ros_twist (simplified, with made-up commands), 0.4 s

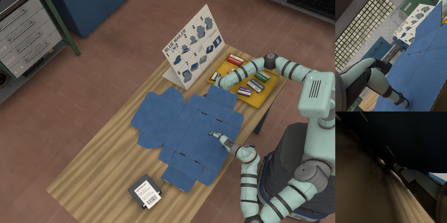R 704 -52 -10, 33 42 -85, 52 67 53, 25, tips 47 87 62, 22 121 81, 4 129 85. L 545 138 81, 52 -20 -83, -77 30 -56, 81, tips 13 10 103, 18 -89 104, 3 -90 106. Base. Camera 462 708 1423, 25 -42 -87, -93 -34 -10

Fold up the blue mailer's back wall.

right_twist: {linear: {x: 0.000, y: 0.000, z: 0.000}, angular: {x: 0.01, y: -0.01, z: 0.00}}
right_gripper: {position: 0.025}
right_thumb: {thumb_x: 0.000, thumb_y: 0.000, thumb_z: 0.000}
right_index: {index_x: 0.000, index_y: 0.000, index_z: 0.000}
right_middle: {middle_x: -0.002, middle_y: -0.001, middle_z: 0.000}
left_twist: {linear: {x: 0.000, y: 0.000, z: -0.102}, angular: {x: -0.01, y: -0.03, z: 0.00}}
left_gripper: {position: 0.080}
left_thumb: {thumb_x: 0.000, thumb_y: 0.000, thumb_z: 0.000}
left_index: {index_x: 0.000, index_y: 0.000, index_z: 0.000}
left_middle: {middle_x: 0.000, middle_y: 0.000, middle_z: 0.000}
cmd_vel: {linear: {x: 0.000, y: 0.000}, angular: {z: 0.000}}
